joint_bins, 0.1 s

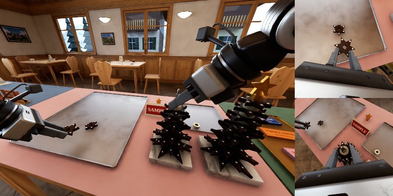R joints 148 37 -115 121 121 -44 22, 378 -16 1002, 38 52 -77, 81 -58 0, 38. L joints 84 116 -69 136 106 -66 -5, 309 363 875, 49 -23 -84, -44 -90 -1, 32. Torso joints 228. Base. Camera 130 19 1131, 87 19 -45, 21 -98 0

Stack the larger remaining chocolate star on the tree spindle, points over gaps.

124 138 138 121 140 113 107 88 129 116 142 126 134 116 136 0 128 128 128 128
